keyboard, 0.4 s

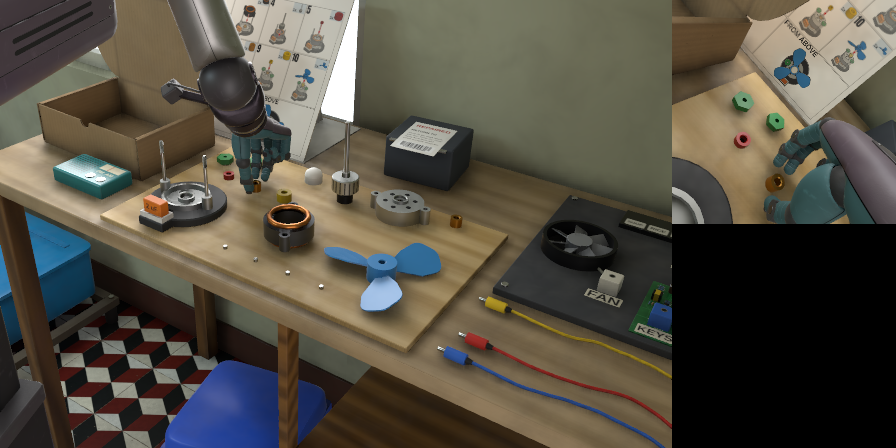R -113 552 1059, 1 100 2, 29 -2 96, 31, tips 15 24 124, 23 69 125, 6 69 125, -10 41 66, -21 39 59. Base. Camera 583, 2 51 86, 100 -3 0

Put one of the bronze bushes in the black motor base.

> f2 x13 thumb 0 4 0 index 0 -6 0 middle 0 -6 0
